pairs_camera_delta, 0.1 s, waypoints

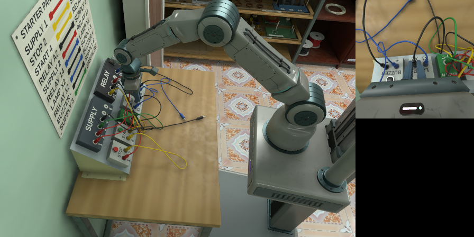R -162 -87 1102, 6 63 77, -6 77 -63, 10. Base. Camera 1692, 6 -64 -77

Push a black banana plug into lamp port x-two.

position x=-6 y=+5 z=+6 rotation rx=+0.2 ry=-0.2 rz=+0.5 grip=-10 | base forward=+0 left=+0 turn_left=+0.0
